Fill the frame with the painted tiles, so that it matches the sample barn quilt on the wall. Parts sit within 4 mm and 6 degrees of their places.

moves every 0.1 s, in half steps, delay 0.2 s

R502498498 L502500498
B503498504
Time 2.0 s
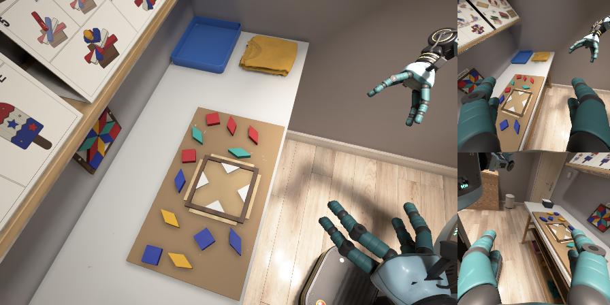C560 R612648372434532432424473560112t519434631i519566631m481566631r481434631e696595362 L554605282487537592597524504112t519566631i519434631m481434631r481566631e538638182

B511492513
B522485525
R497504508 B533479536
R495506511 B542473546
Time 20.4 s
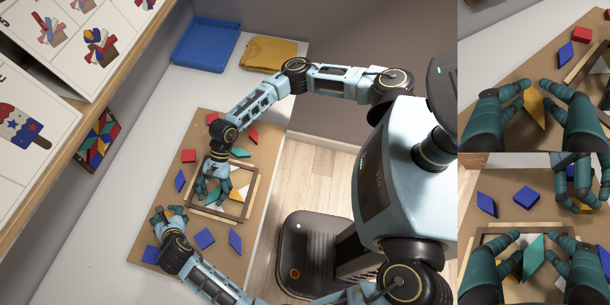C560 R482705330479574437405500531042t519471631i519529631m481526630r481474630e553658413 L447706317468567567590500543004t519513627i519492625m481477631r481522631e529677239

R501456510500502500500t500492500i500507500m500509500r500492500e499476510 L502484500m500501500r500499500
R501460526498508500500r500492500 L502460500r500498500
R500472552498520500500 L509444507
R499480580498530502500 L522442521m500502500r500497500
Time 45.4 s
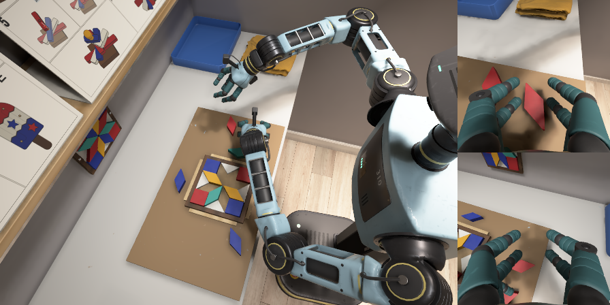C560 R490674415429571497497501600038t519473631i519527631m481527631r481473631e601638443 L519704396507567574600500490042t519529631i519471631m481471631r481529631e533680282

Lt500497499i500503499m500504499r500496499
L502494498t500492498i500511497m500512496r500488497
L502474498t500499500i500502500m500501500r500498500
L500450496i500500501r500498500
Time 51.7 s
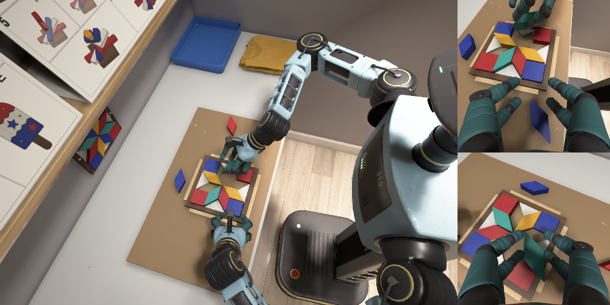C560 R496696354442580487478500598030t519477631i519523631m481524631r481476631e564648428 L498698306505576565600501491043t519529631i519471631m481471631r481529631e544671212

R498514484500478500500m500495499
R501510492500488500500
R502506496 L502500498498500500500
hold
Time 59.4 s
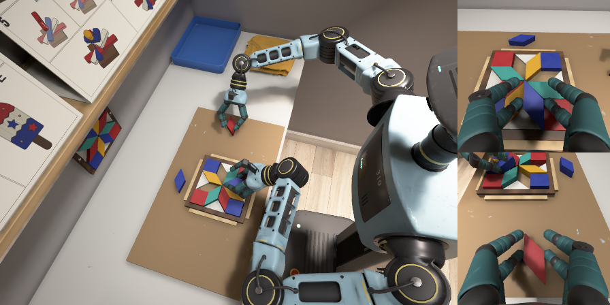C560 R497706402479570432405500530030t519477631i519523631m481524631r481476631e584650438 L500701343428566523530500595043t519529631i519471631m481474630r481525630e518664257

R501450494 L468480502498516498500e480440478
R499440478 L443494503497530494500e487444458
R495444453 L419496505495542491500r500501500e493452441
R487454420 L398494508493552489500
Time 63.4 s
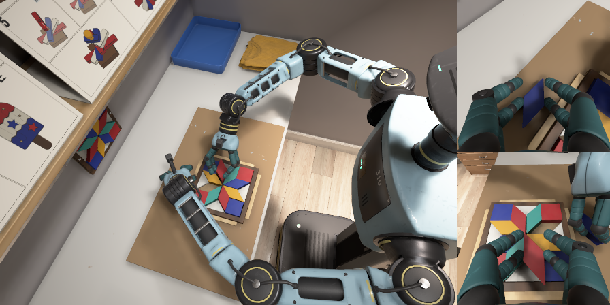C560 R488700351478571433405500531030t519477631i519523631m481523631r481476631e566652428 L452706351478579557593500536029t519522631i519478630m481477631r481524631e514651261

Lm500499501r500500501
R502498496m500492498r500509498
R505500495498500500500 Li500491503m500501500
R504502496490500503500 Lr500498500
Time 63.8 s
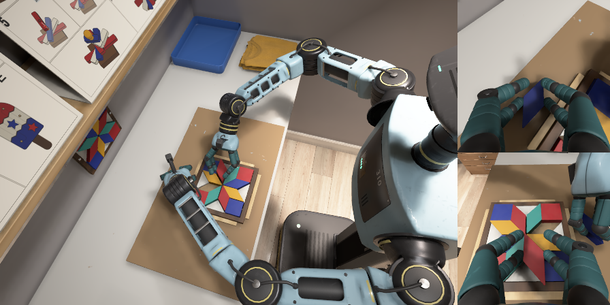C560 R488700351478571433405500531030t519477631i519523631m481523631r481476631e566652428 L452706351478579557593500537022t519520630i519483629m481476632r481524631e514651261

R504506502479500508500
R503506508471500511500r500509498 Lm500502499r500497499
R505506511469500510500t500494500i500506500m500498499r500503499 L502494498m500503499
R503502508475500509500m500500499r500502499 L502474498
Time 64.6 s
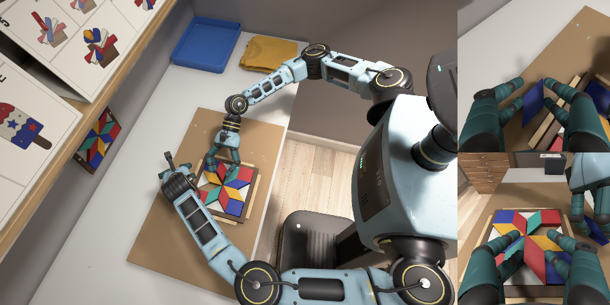C560 R489701352474555420405500531041t519472631i519528631m481525630r481476631e571659429 L452702351477579557593500537030t519523631i519477631m481476631r481524631e514650261

R502458500502502500500t500497500i500503500m500505500r500494500 L521476490500458500500
R500452514504508498500m500506501r500493501 L527484489500448500500
R500458532506516499500t500495500i500505500m500508501r500492501 L532490488500440500500
R497456560508528497500t500496500m500506501r500493501e531456532 L534494488500436500500
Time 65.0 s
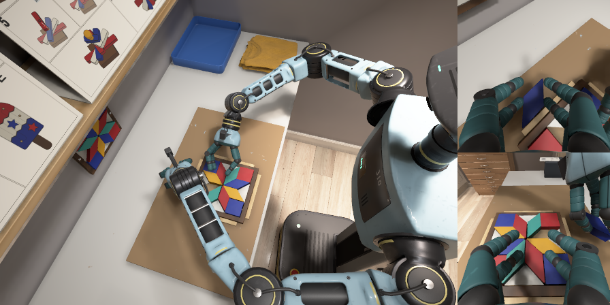C560 R489697352474555420405500531044t519470631i519530631m481527630r481473630e572658430 L454696350468579552585500553030t519523631i519477631m481476631r481524631e513645257

R494450584511540495500t500495500i500505500m500506500r500494500 L534494488502432500500m500505499
R494438606513552491500t500496500i500505500m500505500r500495500 L534494488502432500500r500495499
R492432620513560489500t500495500i500506500m500506500r500495500 L534494486502430500500
R492430624513562489500t500496500i500505500m500505500r500495500 L534496486502432500500m500505499
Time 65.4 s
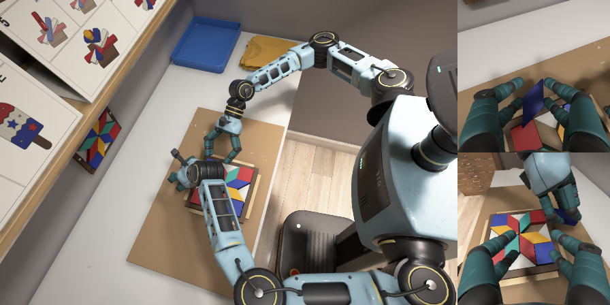C560 R487690363462559429412500547053t519465631i519534631m481534631r481465631e576652435 L459696348451579537561500579030t519523631i519477631m481476631r481524631e512641255

R490432618513558489500t500495500i500506500m500506500r500494500 L534498486500432500500
R490440604511552489500t500495500r500495500 L534500486500432500500
R492450586509542491500t500495500i500506500m500506500r500494500 L534502484500430500500m500506499
R495464560507530493500t500495500r500495500 L534502484500430500500
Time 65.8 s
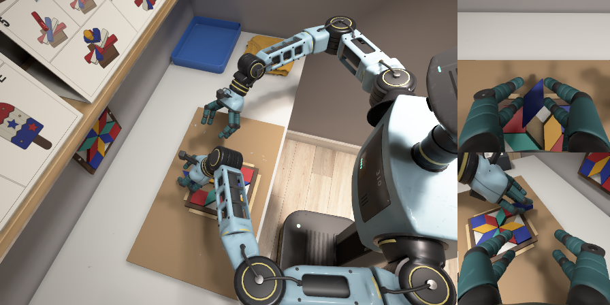C560 R486679383446567449432500573065t519460631i519540631m481540631r481460631e586643440 L464695345441579517527500596030t519523631i519477631m481476631r481524631e512640260

R498476538505520495500t500497500 L536504484500432500500
R500488518 L534504484500434500500r500494499
L534506486498438500500
L530506487498446500500
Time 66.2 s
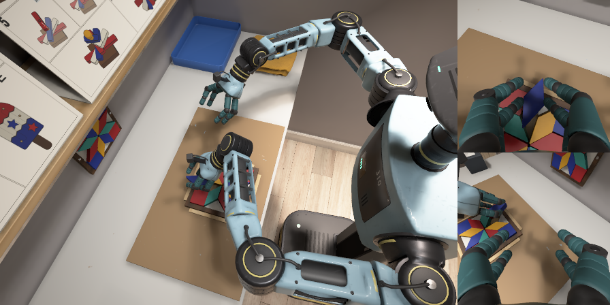C560 R484674394441571461445500584074t519455631i519545631m481545631r481455631e589639441 L469696342438579494489499599030t519523631i519477631m481477631r481524631e513641269

R500498498 L525508491500456500500m500506498
L519512492500468500500
L513514493500480500500
Lm500506498r500493499
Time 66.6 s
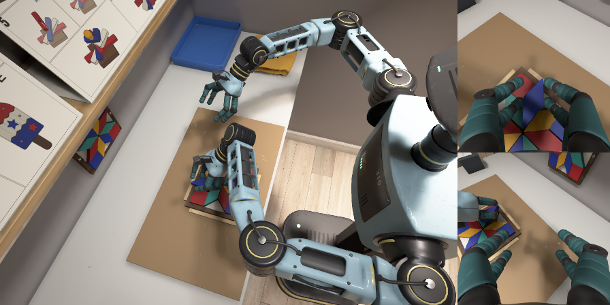C560 R484674395441571462446500584075t519455631i519545631m481545631r481454631e589639441 L473697340443578476460500592030t519523631i519477631m481477631r481524631e515643278

hold
hold
Lm500507499
Lr500493498
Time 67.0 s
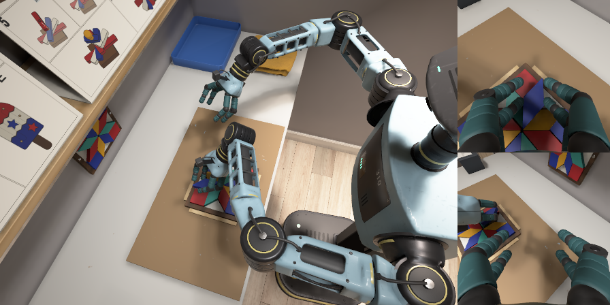C560 R484674394441571462446500584075t519455631i519545631m481545631r481454631e589639441 L474698340445578472455500589030t519523631i519477631m481477631r481524632e516644280

hold
hold
hold
R502498496 L500500496r500493498
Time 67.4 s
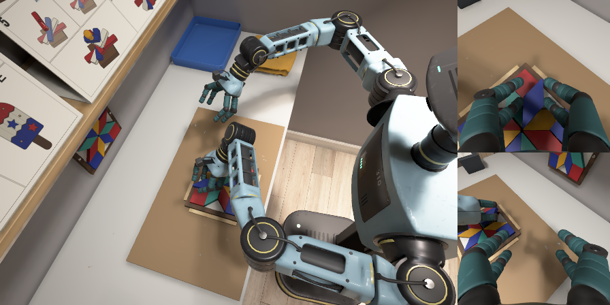C560 R484674394441571462446500584075t519455631i519545631m481545631r481454631e589639441 L474699340445578472455500589030t519523631i519477631m481476631r481523632e516644280

hold
Lm500508498
R502498496
Lr500493497
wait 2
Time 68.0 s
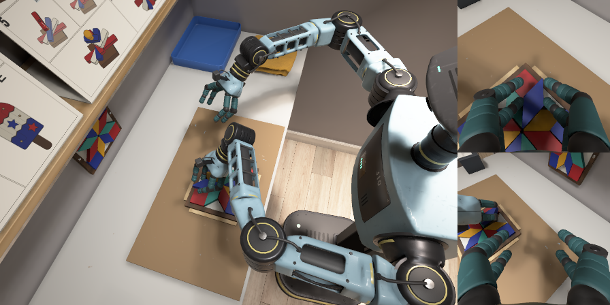C560 R484674394441571462446500584075t519455631i519545631m481545631r481454631e589639441 L474699340445578472455500589030t519523631i519477631m481476631r481523631e516644280

hold
hold
L504502498m500509497
L506504501500500498500
L506508501r500492499
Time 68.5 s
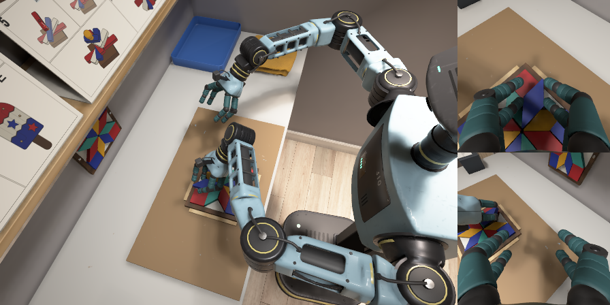C560 R484674394441571462446500584075t519455631i519545631m481545631r481454631e589639441 L474699340445578472455500589030t519523631i519477631m481476631r481523630e516644280

L504510498
L502508498
Lm500508498
L504502498
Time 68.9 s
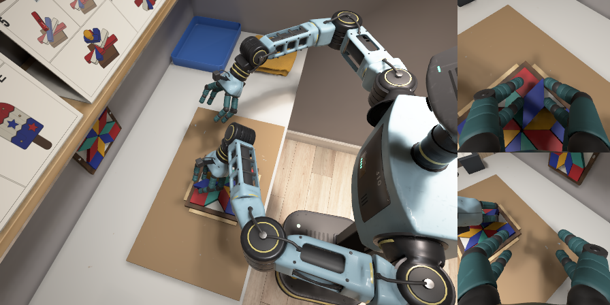C560 R484674394441571462446500584075t519455631i519545631m481545631r481454631e589639441 L475700340445579472455500589030t519523631i519477631m481477631r481524631e516645280

L508500501r500491498
L508504499497500492500
L506508499494500483500
L500508498493500475500r500490498
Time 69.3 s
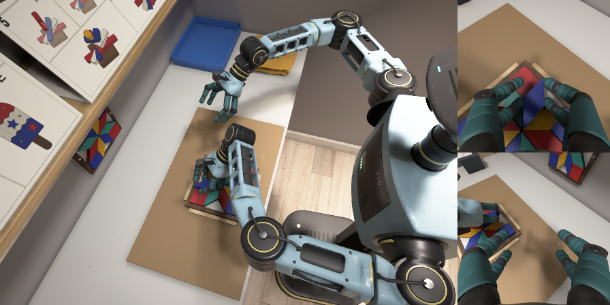C560 R484674394441571462446500584075t519455631i519545631m481545631r481454631e589639441 L475701340445579472455500589030t519523631i519477631m481477631r481524631e516645280

L496508500493500473500t500507500i500494500m500501499r500497498
L496504500494500479500m500500499r500498498
Lm500499499r500499498
Lt500502500m500499499r500500499
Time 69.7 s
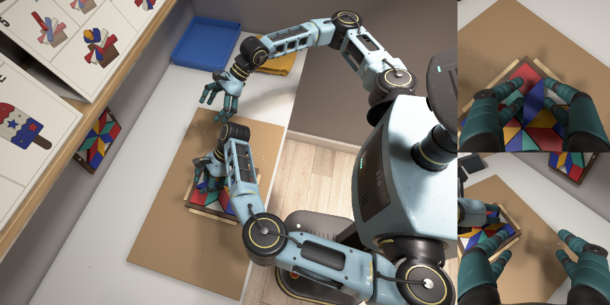C560 R484674394441571462446500584075t519455631i519545631m481545631r481454631e589639441 L476702340455584469455509589032t519524631i519476631m481477631r481524631e517646283

L502494496502500502500m500499500r500501500
L503476494511500507500m500498500r500502500
L503456490520502514500t500503500i500497500m500495500r500506500
L499446476521506512500m500494501r500507501
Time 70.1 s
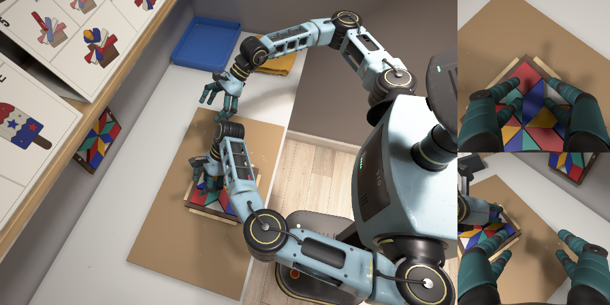C560 R484674394441571462446500584075t519455631i519545631m481545631r481454631e589639441 L475703341459585468456512589042t519529631i519471631m481475630r481524630e518646285

L495442459513512508500t500505500i500494500m500492501r500509501
L485428436506522503500
L479416419502530500500t500505500i500494500m500493500r500507500
L476412413500532500500
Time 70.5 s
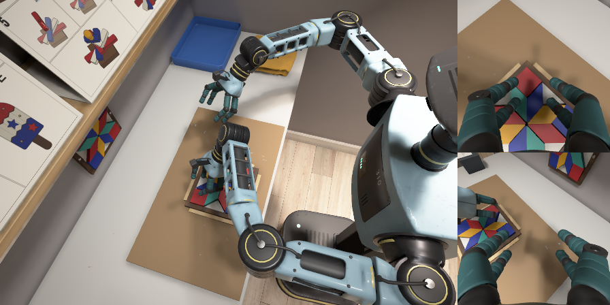C560 R484674394441571462446500584075t519455631i519545631m481545631r481454631e589639441 L475695338453585477458501591048t519532631i519469631m481469631r481530631e514643275

L479420419500528500500t500505500i500495500m500494500r500506500
L485440438498522500500t500504500i500496500
L489458458498514500500
L495478477i500498500
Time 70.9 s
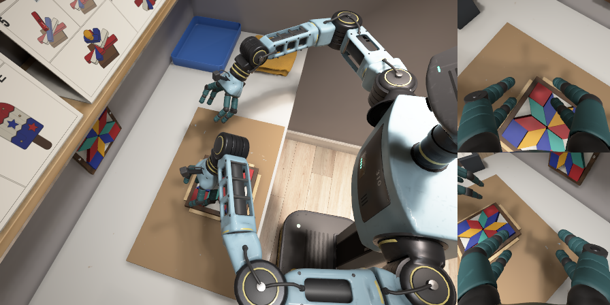C560 R484674394441571462446500584075t519455631i519545631m481545631r481454631e589639441 L471682325449585487474499596058t519537631i519463631m481463631r481537631e512636257

hold
hold
hold
hold
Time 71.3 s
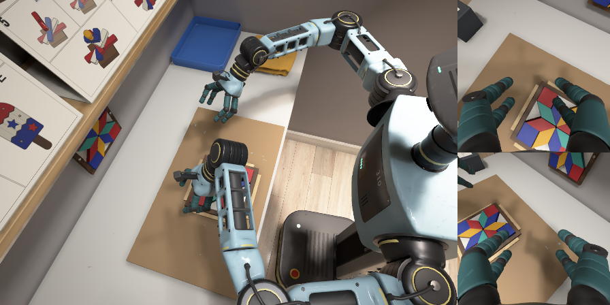C560 R484674394441571462446500584075t519455631i519545631m481545631r481454631e589639441 L470677321449585489480500598064t519540631i519460631m481460631r481540631e513634251

hold
hold
hold
hold
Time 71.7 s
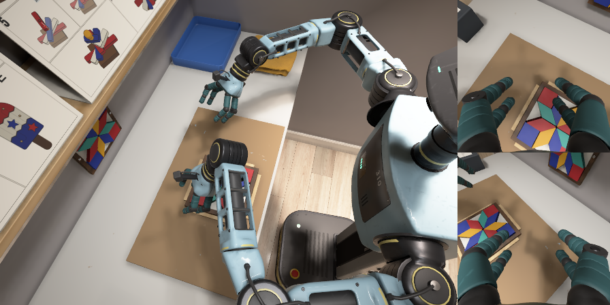C560 R484674394441571462446500584075t519455631i519545631m481545631r481454631e589639441 L470677320449585489480500598064t519540631i519460631m481460631r481540631e513634251

hold
hold
hold
hold
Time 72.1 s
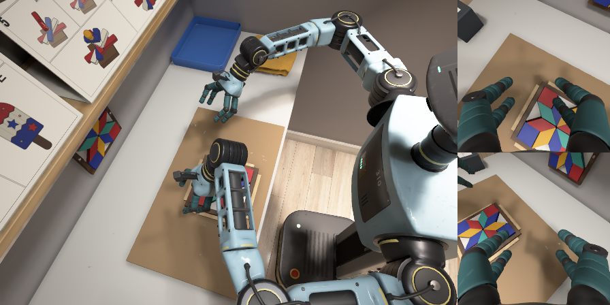C560 R484674394441571462446500584075t519455631i519545631m481545631r481454631e589639441 L470677320449585489480500598064t519540631i519460631m481460631r481540631e513634251

done
